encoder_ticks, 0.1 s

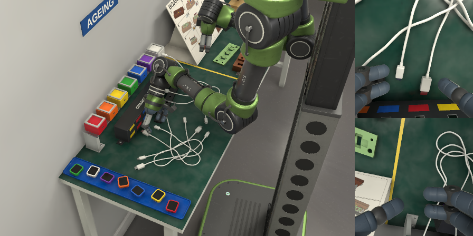R joints 0 -23 131 -39 -95 -105, 336 -289 158, 8 1 -100, -15 99 0, 22, tips 0 -20 130, 12 19 131, -12 19 130. L joints -34 3 87 -41 -103 -76, 436 76 41, 1 4 -100, 26 97 4, 59, tips 0 39 137, 12 -38 139, -12 -37 138. Torso joints 777. Base. Camera 36 1174 1292, 19 -67 -72, -96 -27 0
2049,1791,3539,1603,963,848,22,0,-20,130,12,19,131,-12,19,130,1666,2085,3038,1581,880,1182,59,0,39,137,12,-38,139,-12,-37,138,777,0,0,2048

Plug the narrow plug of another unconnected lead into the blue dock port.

2049,1791,3539,1603,963,848,22,0,-21,129,12,20,131,-12,19,130,1688,2075,3011,1614,952,1175,59,0,39,137,12,-38,139,-12,-38,138,777,0,0,2048
